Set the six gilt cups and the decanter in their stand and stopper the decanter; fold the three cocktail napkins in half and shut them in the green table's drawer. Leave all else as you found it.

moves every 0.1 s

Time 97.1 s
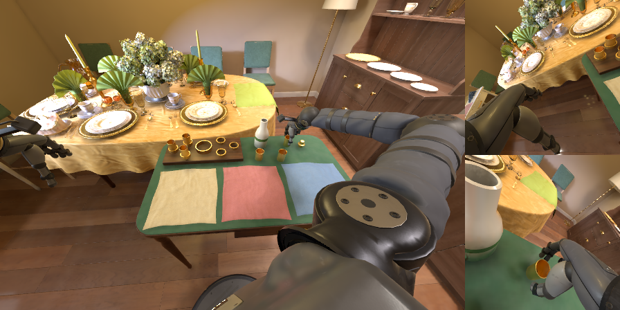C545 R572628408500600500511500599053t515513624i523581626m506580625r490540566l478539560e608553318 L377584323500600500539500408096t515512623i521394624m504394625r487393622l472396602e382517222 E462545

Rt500504500i500496500m500495500
Rt500504500i500495500m500495500
Rt500504500i500495500m500495500
Rt500504500i500494500m500495500
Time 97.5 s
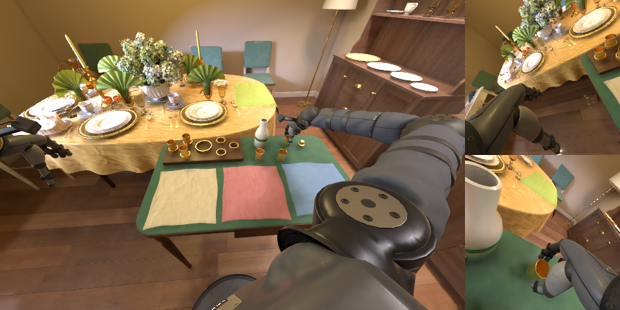C545 R572628408500600500511500599042t515518625i523576626m506574625r490540566l478539560e608553318 L377584323500600500539500408096t515512623i521394624m504394625r487393622l472396602e382517222 E462545

Rt500504500i500494500m500495500
Rt500504500i500494500m500495500
Rt500504500i500494500m500495500
Rt500505500i500494500m500495500
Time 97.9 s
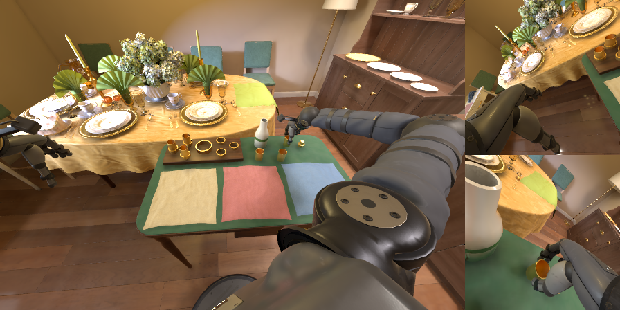C545 R572628408500600500511500599034t515521625i524569626m506569625r490540566l478539560e608553318 L377584323500600500539500408096t515512623i521394624m504394625r487393622l472396602e382517222 E462545

Rt500503499i500498499m500499499
Rt500510498i500496499m500497499r500500498l501501498
Rt501517496i499493498m500494498r500500497
Rt501518496i499491498m500493498l501500497
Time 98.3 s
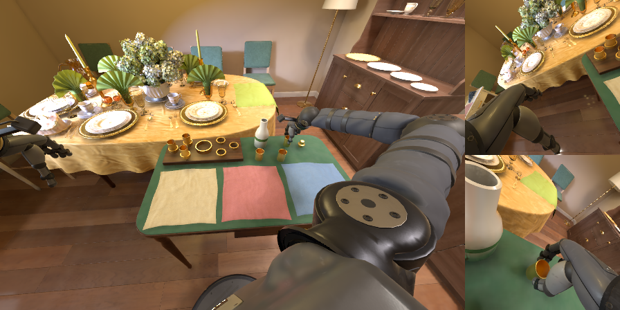C545 R572628408500600500511500599031t515523624i524569626m506569625r490540564l479540558e608553317 L377584323500600500539500408096t515512623i521394624m504394625r487393622l472396602e382517222 E462545

Rt502518496i499490498m500491497r500500497l501500497
Rr500500497
Rr500500497l500500498
Ri498490497r500500497l500500498
R500499500
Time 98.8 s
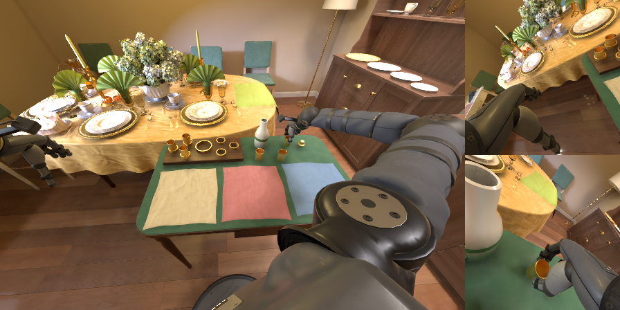C545 R572628408500600500511500599031t515523624i524568626m506568625r490540560l479540555e608553318 L377584323500600500539500408096t515512623i521394624m504394625r487393622l472396602e382517222 E462545

R500495500r500501497l500501498
R500489500
R500480500
R500473500r500501499l500501498e505501495
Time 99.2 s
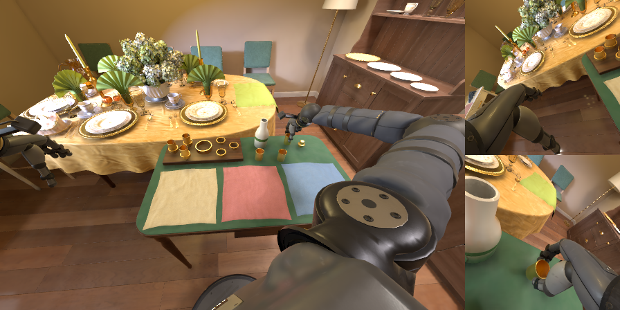C545 R572623408500600500511500599031t515523624i524568625m506568625r490541558l479540553e608553316 L377584323500600500539500408096t515512623i521394624m504394625r487393622l472396602e381517222 E462545

R500470499e505501494
R498469497e505500494
R495470492500499500500r499501499
R491474485500498500500
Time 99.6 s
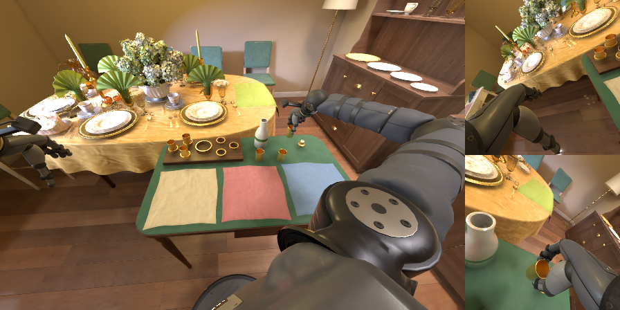C545 R571610407500600500510500599031t515523624i524568625m506568625r490542557l478541551e611553313 L377584323500600500539500408096t515512623i521394624m504394625r487393622l472396602e381517222 E462545

R485481475500495500500
R480487467500493500500
R477492463499493500500
R474496463499493500500
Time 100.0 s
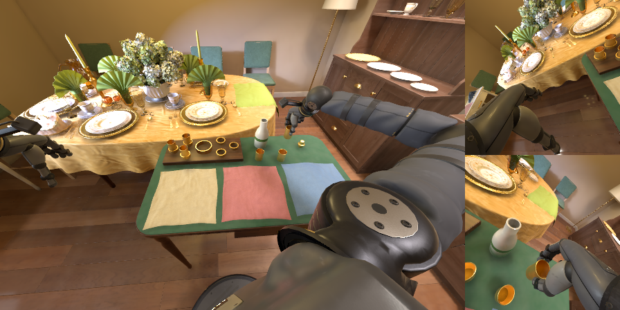C545 R563604393500600500502500600031t515523624i524568625m506568625r490542556l478541551e614552306 L377584323500600500539500408096t515512623i521394624m504394625r487393622l472396602e381517222 E462545

R469497468500492500500e504502493
R464497474500492500500
R459498482499493500500
R456500488499494500500
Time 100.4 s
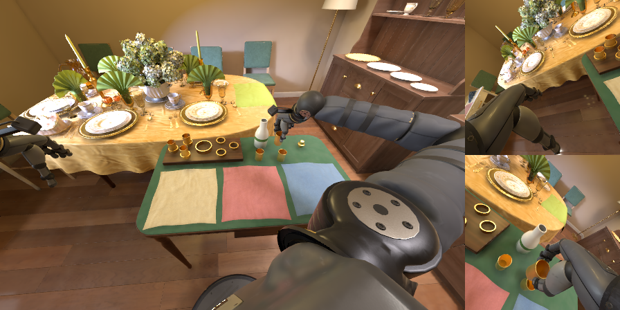C545 R547603382501600500490500600031t515523624i524568625m506568625r490542556l478541551e614552308 L377584323500600500539500408096t515512623i521394624m504394625r487393622l472396602e381517222 E462545

R455499492499494501500
R455499494499494501500
R455499497500494500500
R455499501500494500500
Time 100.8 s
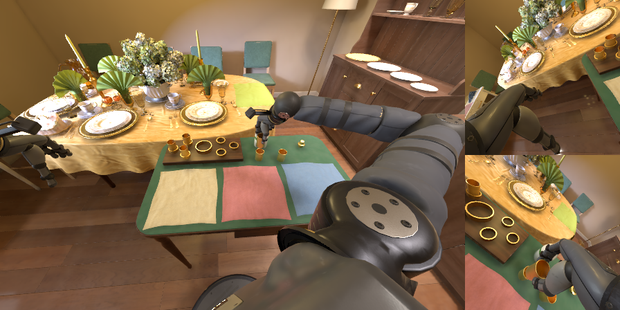C545 R527602379500600500481500598031t515523624i524568625m506568625r490542556l478541551e606554320 L377584323500600500539500408096t515512623i521394624m504394625r487393622l472396602e381517222 E462545

R457499510500494500500
R460500518500494500500
R463500525500495500500
R465499528500496501500e468501526
